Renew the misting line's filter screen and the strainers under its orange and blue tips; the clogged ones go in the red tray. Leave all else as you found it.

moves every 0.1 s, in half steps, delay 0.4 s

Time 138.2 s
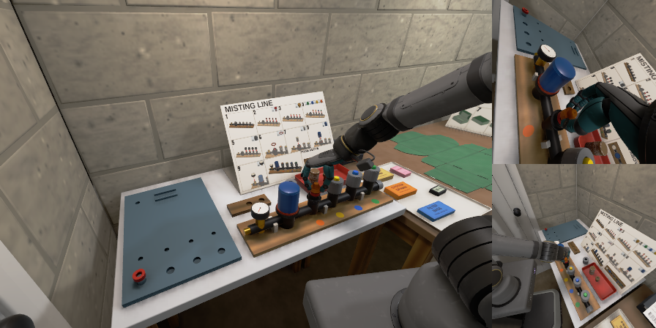C530 R547588371500600500412500547018t513523605i520553605m506553605e593499299

Rt500495500i500506500m500507500
R500500500t500494500i500507500m500508500
Ri500506500
Rt500498500
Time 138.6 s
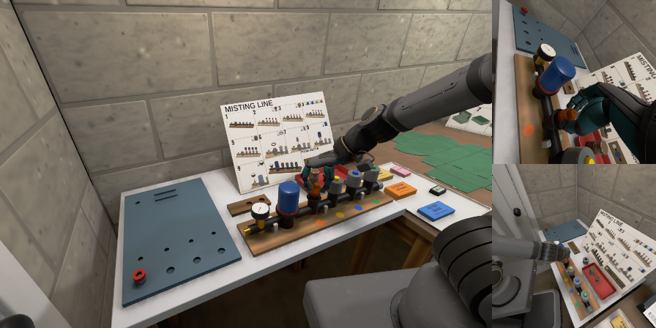C530 R547588371500600500412500548022t513521605i520555605m506555605e593499299

hold
hold
hold
hold
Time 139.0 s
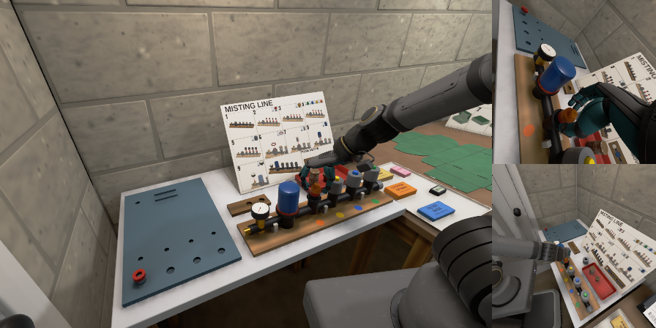C530 R547588371500600500412500548036t513515605i520563605m506563605e593499299

R500480502
R499462506t500498500i500501500m500501500
R493454528500510500500
R485464550500520500500i500502500m500502500
R478490574498530500500t500497500i500503500m500503500
R474512587500536500500t500500499i500501500m499500500e330498540
R471534600502540500500t500496500i500504500m500503500e298518552
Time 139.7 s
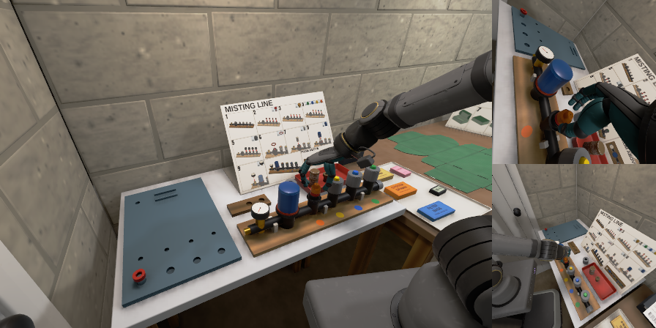C530 R547585372500600500412500548037t513514605i520564605m506564605e594499298

R468552608504544499500t500499500i499500500m500500499e309544564
R472568605502542500500t500496500i500504500m500504500e350558575
R475574593500538500500t500499500i500500501m500501500e392562572
R483564569500528502500t500497500i500503500m500503500e430550559
